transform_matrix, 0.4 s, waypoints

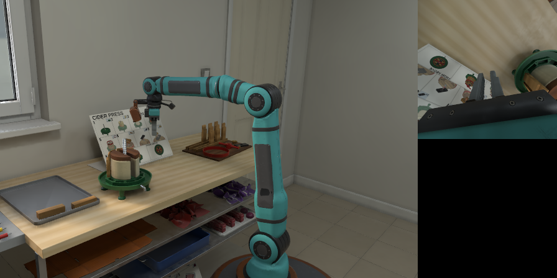R 675 155 200, 1 0 -100, -84 55 -1, 14. Base. Camera -733 1117 671, 70 -66 -28, -68 -74 4
matrix: -0.549 -0.835 0.008 0.675 -0.836 0.549 0.001 0.155 -0.006 -0.006 -1.000 0.200; gripper: 0.014
base: 0.000 0.000 0.000

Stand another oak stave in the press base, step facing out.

matrix: -0.335 -0.942 0.008 0.731 -0.942 0.335 -0.001 0.002 -0.002 -0.008 -1.000 0.190
